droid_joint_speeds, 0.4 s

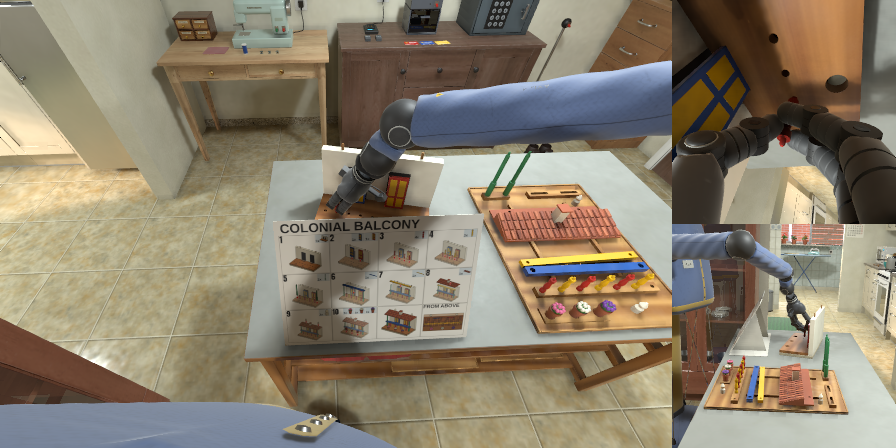R joints 96 10 -109 105 -46 -15 9, 709 254 865, 25 42 -87, -97 18 -19, 0, tips 0 -12 176, 15 3 174, -15 13 178. Torso joints 670. Base. Camera 129 27 1482, 60 25 -76, 38 -93 0

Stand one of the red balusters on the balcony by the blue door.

[-0.01, 0.00, -0.01, 0.00, 0.01, -0.01, -0.01, 1.00, 0.000, 0.000, 0.000, 0.000, 0.000, 0.000, 0.000, 0.000, 0.000, 0.000, 0.000, 0.000, 0.000]
